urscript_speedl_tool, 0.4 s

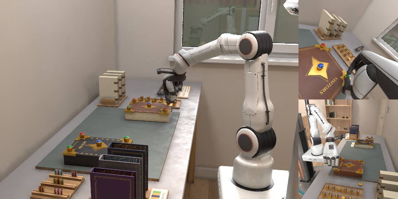R 106 549 1717, -2 100 5, -21 -6 98, 4, tips 24 47 155, 26 80 158, 10 64 89, -14 61 80, -31 59 72. Base. Camera 1423, 0 30 95, 100 -1 0

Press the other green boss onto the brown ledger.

speedl(in_tool([0.000, -0.003, 0.023, 0.00, 0.00, 0.00]), a=5)
rq_move(254)
set_thumb([-0.003, 0.000, 0.000])
set_index([0.000, 0.000, 0.000])
set_middle([0.000, 0.000, 0.000])
set_ring([0.000, 0.000, 0.000])
set_little([0.000, 0.000, 0.000])
set_base([0.000, 0.000, 0.000])
